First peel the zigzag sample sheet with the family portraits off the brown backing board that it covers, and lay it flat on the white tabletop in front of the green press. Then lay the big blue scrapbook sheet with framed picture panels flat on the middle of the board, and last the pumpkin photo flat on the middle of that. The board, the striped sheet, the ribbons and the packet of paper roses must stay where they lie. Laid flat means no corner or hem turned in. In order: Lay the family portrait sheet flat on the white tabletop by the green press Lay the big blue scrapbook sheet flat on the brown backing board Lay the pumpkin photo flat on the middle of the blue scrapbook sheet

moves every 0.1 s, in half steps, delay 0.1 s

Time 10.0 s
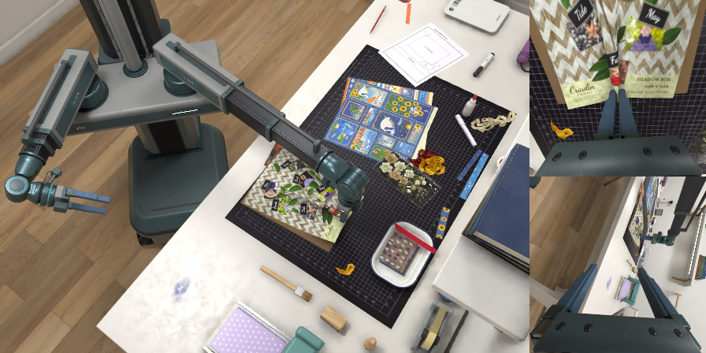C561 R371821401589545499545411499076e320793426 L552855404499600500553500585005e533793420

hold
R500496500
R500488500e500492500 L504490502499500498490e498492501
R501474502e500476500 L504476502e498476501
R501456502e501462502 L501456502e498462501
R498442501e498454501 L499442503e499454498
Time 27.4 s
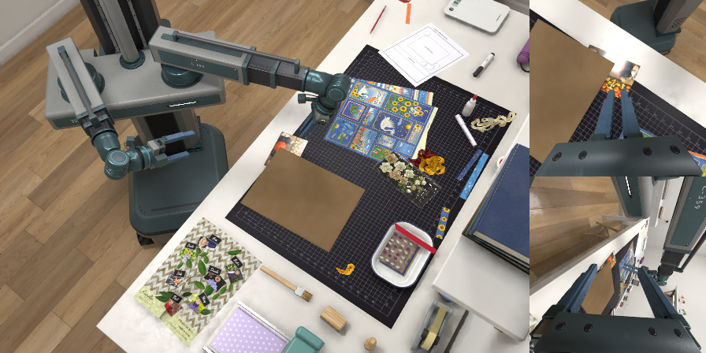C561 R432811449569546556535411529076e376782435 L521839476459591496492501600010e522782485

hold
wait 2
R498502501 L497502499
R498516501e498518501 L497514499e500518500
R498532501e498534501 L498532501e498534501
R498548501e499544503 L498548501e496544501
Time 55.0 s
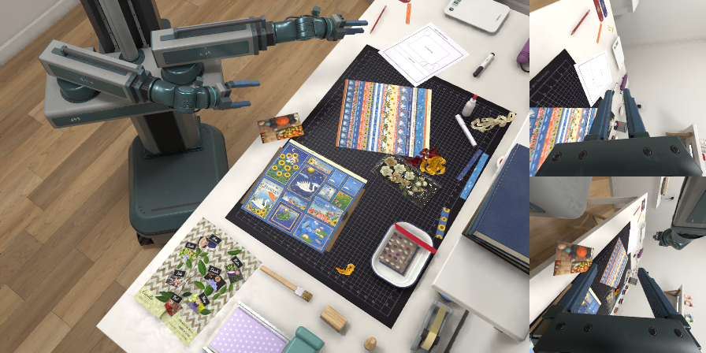C561 R481809496578545543540411522076e408780477 L576802564586534538531406514020e497780533

R507496507 L502480528503502493500
hold
hold
hold
hold
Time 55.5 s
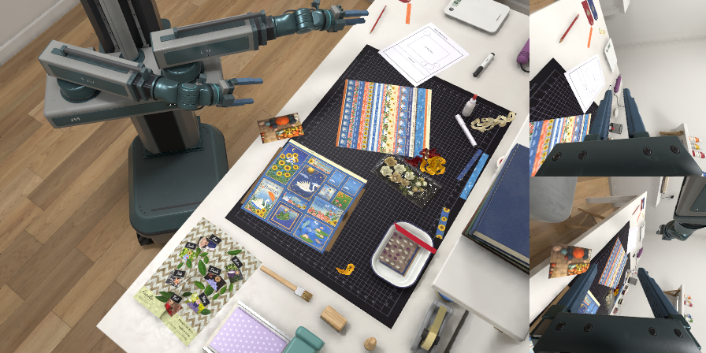C561 R483809497578545543540411521076e410780479 L576799569588529537527404512020e497780539

R497498499 L498496501
R497504499e500506500 L498502501500500500500e500506500
R499514498e500516500 L498514501e500516500
R500528500e500530500 L497528499e500530500
R500540500e501540502 L499538498e502540499
R497550499e501546502 L499548498e502546499
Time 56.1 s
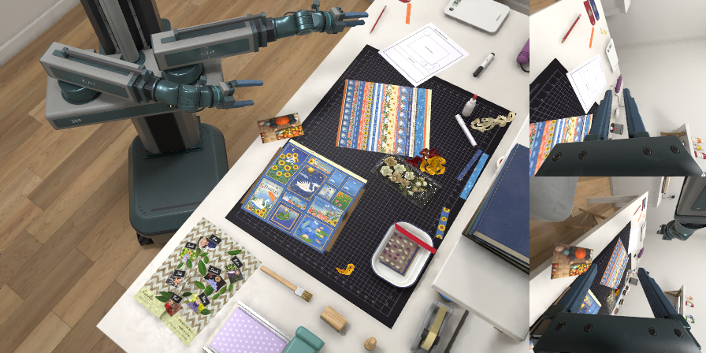C561 R483812497578546543540411521076e410783479 L576802569588529537527404512020e497783539

R497554499e501546502 L497554499e503546501
R497554499e501546502 L497554499e503546501
R498552501e501546502 L497550499e503546501
R497548499e501546502 L499548498e502546499
R499548498e501546502 L498548501e503546501
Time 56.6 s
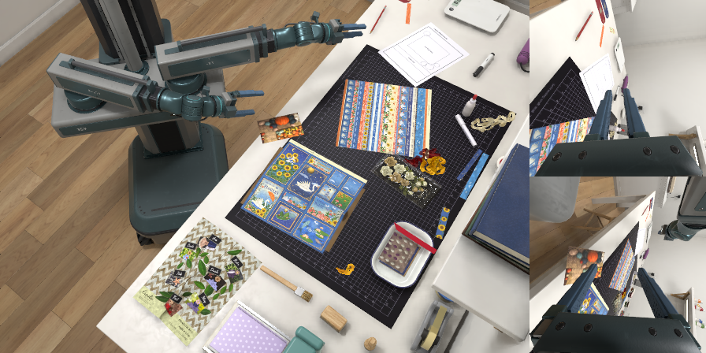C561 R483824497578547542541412522076e411796479 L576814569588531537528405512020e497796539

R499548498e500546500 L498548501e503546501
R498550501e501546502 L497548499e500546500
R497548499e498546501 L499546498e502546499
R497546499e500546500 L499546498e502546499
R499548498e500546500 L500548500e502546499
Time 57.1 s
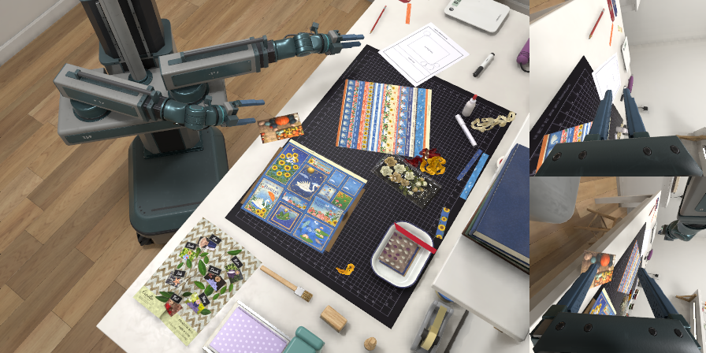C561 R483838497578547542541412522076e411808479 L576828569588531537528405512020e497808539

R500550500e501546502 L497548499e500546500
R500548500e501546502 L497548499e500546500
R497542499e498546501 L497542499e500546500
R497532499e496542501 L500532500e499542498
R497518499501500497500e497526499 L500516500e500526500
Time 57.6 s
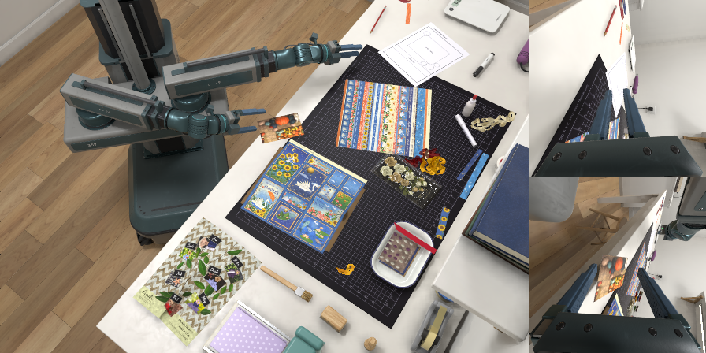C561 R483850497578546542541411522076e410821479 L576840569588530537528405512020e497821539

hold
L497496499
hold
hold
R512498507
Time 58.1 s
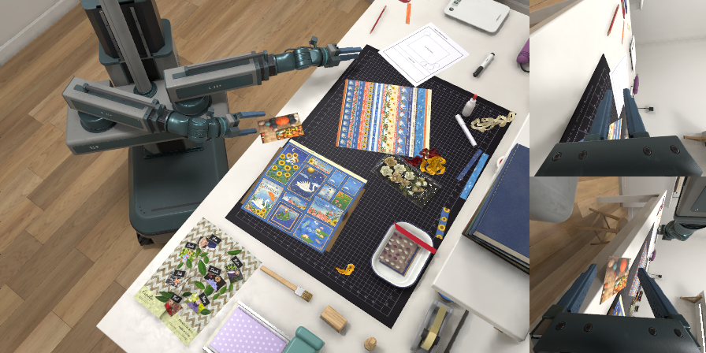C561 R483853497578545542540411522076e410824479 L576843569588529537527404512020e497824539

R526498514
R534498518
R530498516
R518498509
hold
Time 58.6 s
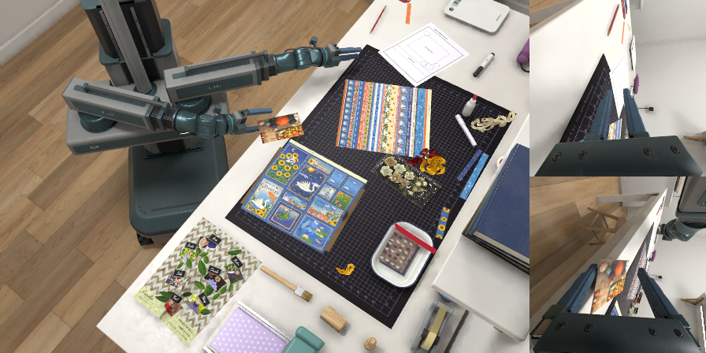C561 R489853501578546542540411522076e416824481 L576843569588529537527404512020e497824539

hold
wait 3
R498498497
hold
hold
hold
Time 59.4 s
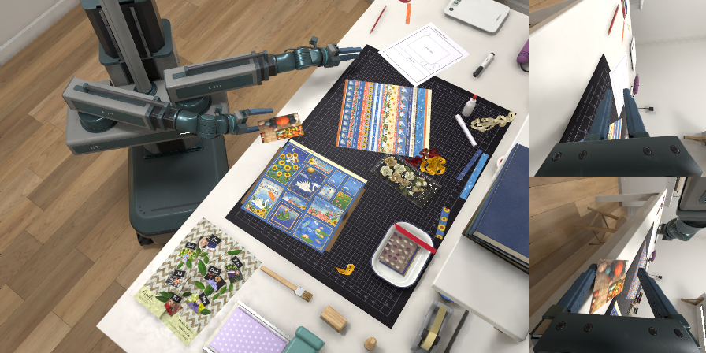C561 R490853500578545542540411522076e417824481 L576843569588529537527404512020e497824539

R499498498500500500460
R499498498500500500460
R500498500500500500460
R498498501500500500460
R498498501500500500460
R497498499500500500460
hold
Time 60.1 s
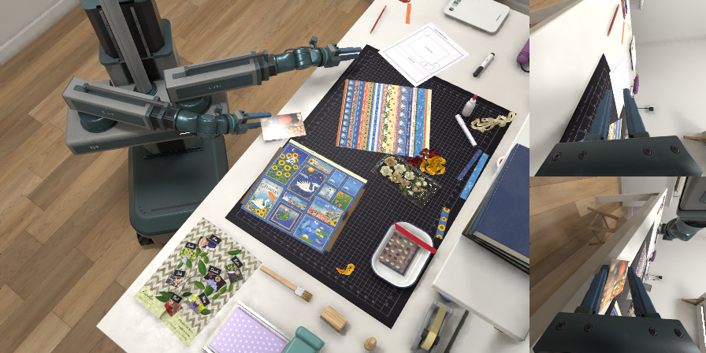C561 R490853500578546542540411522036e417824481 L576843569588529537527404512020e497824539

hold
hold
hold
hold
hold
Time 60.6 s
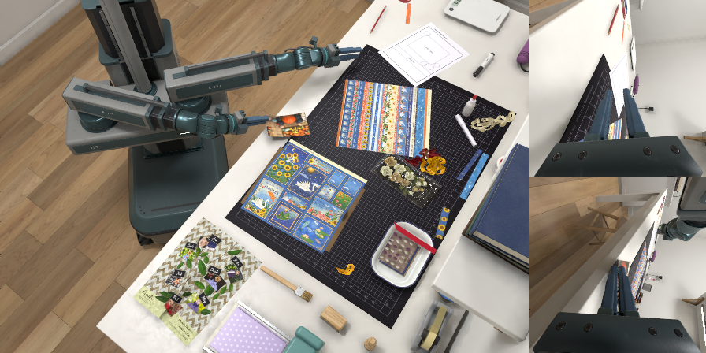C561 R490853500578546542540411522001e417824481 L576843569588529537527404512020e497824539

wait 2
R500492500 L498492501
R500478500e500482500 L498478501e500482500
R497462499e500466500 L497462499e500466500
R497452499e499456498 L499452498e500456500
R497452499e500456500 L499452498e502456499
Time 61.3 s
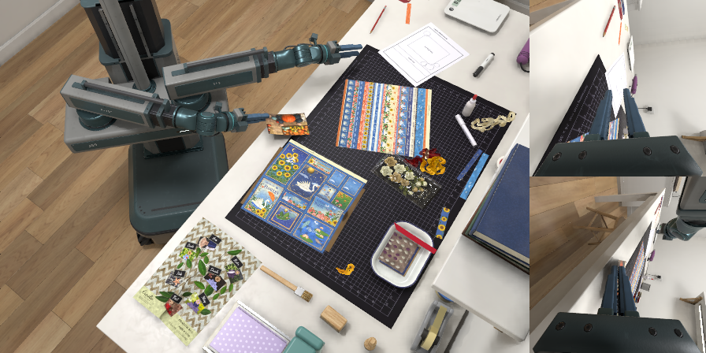C561 R490848500578546542540411522001e417820481 L576838569588529537527404512020e497820539

R500462500e502466499 L500460500e502466499
R500478500
hold
R497498499 L497498499
R497498499500500500500
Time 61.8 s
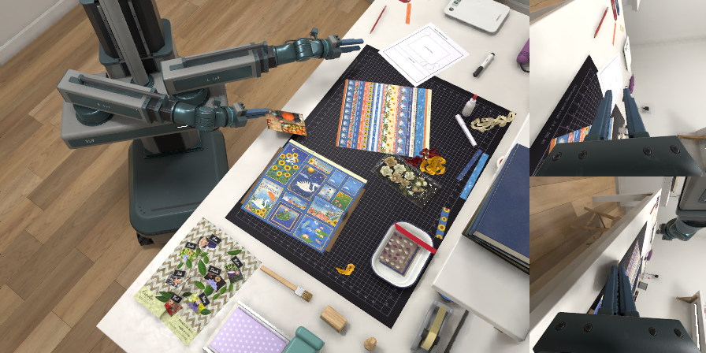C561 R490842500578545543540411521001e417813481 L576832569588529537527404512020e497813539

hold
R499494498
R499482498504500492500
R499464496507502486500
R502444492512504475500
R506432484514506471500
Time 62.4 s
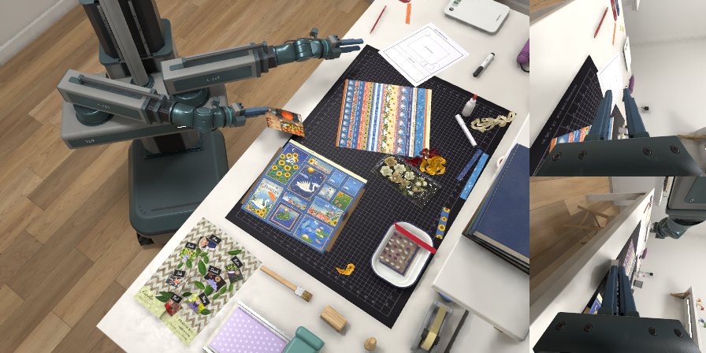C561 R490838500582538543534408518001e415813481 L576832569588529537527404512020e497813539

R518442459510514476500
R533462430506524484500
R542480412504532492500
R544490403502536496500
R542494402500536500500
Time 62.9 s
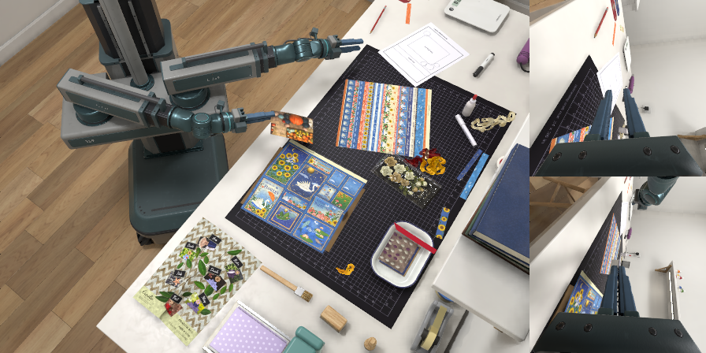C561 R497828485593523529522403507001e415813476 L576832569588529537527404512020e497813539

R544496401500536500500
R545496402500536500500
R544496403500536500500
R544496403500536500500
R542498404500534500500
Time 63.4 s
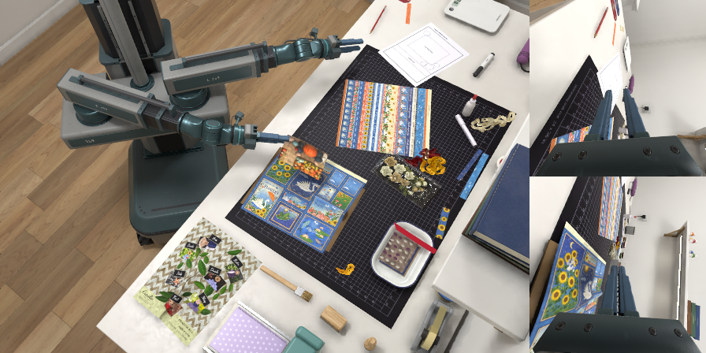C561 R509828459597523499523403500001e424813470 L576832569588529537527404512020e497813539

R542506409501534504500
R538518419501530509500
R525538447503520519500
R511558473507510529500
R501570490509506535500
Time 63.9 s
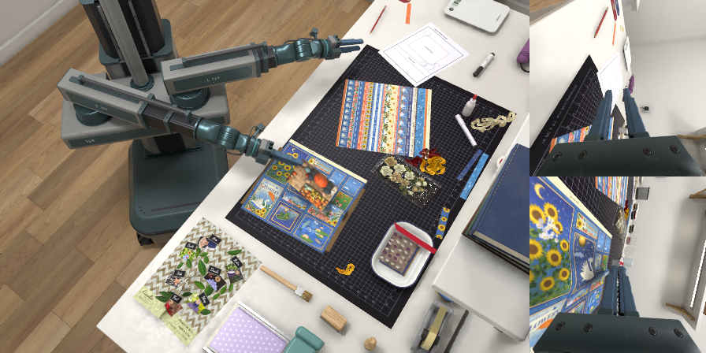C561 R518832440593529477529404493001e437813465 L576832569588529537527404512020e497813539

R499572496510502537500
R497558499508500530500
R497540499507500522500
R498520501503500512500
hold
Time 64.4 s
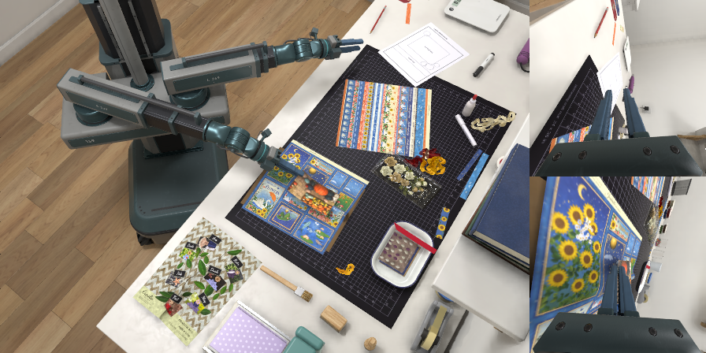C561 R519848439580555478553417485001e445813463 L576832569588529537527404512020e497813539

hold
R497498499
R497498499500500500516
hold
hold
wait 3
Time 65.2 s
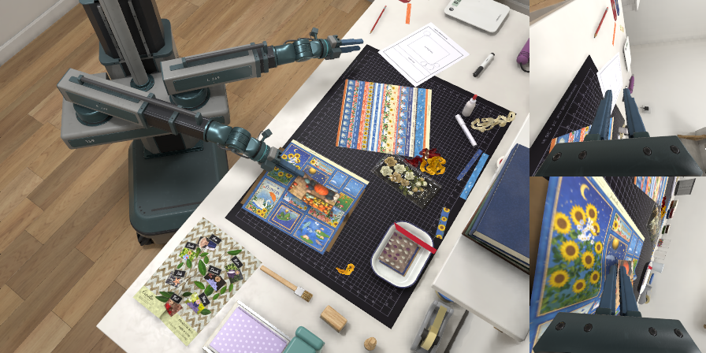C561 R519849439580556478554417486012e445813462 L576832569588529537527404512020e497813539

hold
hold
hold
hold
hold
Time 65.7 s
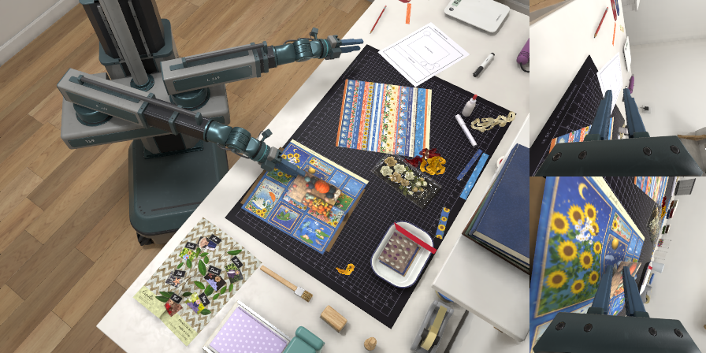C561 R519849439580556478554417486017e445813462 L576832569588529537527404512020e497813539

R488496503
R476496507
R461496510
R455498511
R448498513
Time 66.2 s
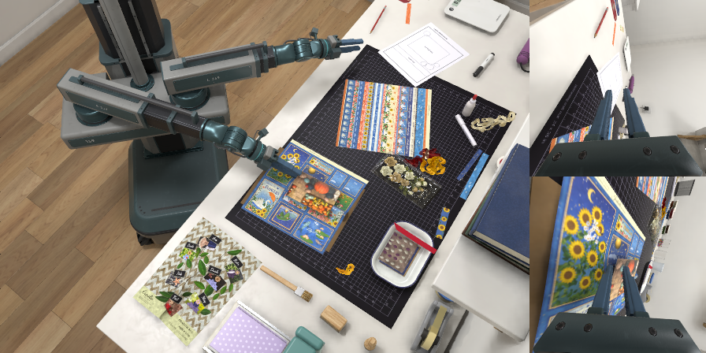C561 R514849440580556478554417486017e441813464 L576832569588529537527404512020e497813539

R451498513502500499500
R459498511
R471498507
R483498504
R494498502500500500500
